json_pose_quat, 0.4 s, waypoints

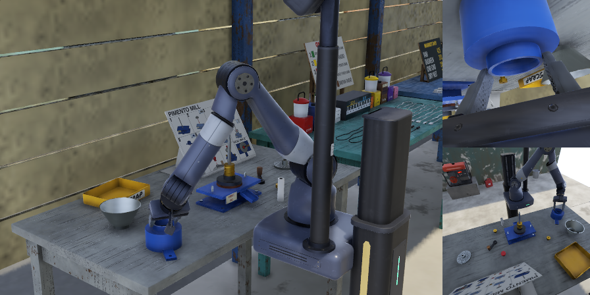R 397 299 81, 62 -34 -71, 48 88 0, 65. Base. Camera -798 1441 817, 62 -73 -29, -77 -64 -1
{"arm": {"position": [0.397, 0.299, 0.081], "rotation": [0.370, 0.229, 0.895, -0.095], "gripper": 0.065}, "base": [0.000, 0.000, 0.000]}

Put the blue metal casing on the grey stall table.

{"arm": {"position": [0.397, 0.298, 0.077], "rotation": [0.370, 0.228, 0.895, -0.095], "gripper": 0.083}}
